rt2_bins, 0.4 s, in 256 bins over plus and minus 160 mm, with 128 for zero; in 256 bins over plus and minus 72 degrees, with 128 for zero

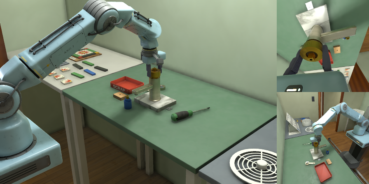R 714 42 152, 0 1 -100, -100 5 0, 52. Base. Camera -192 -950 680, 59 70 -42, 75 -66 -4

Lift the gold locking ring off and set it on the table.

0 133 115 129 128 128 205 105 128 128 128
